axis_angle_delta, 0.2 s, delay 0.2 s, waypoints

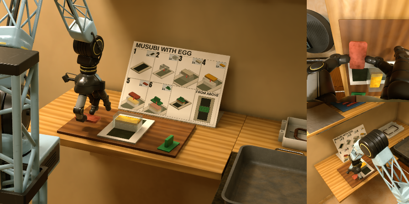R 640 -59 66, 4 -1 -100, 98 -19 4, 39, tips 0 -33 158, 30 108 170, 0 29 160, -30 108 170. Base. Camera -1051 -559 812, 92 14 -36, 18 -98 7

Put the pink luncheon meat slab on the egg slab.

position: 3.9 -9.6 4.6; rotation: 0.16 -0.32 -0.93 0.6; gripper: 2.4; thumb: 0.0 0.5 -0.2; index: 0.0 -0.9 0.5; middle: 0.0 -0.8 -0.3; ring: 0.0 -0.8 0.5
base: 0.0 0.0 0.0
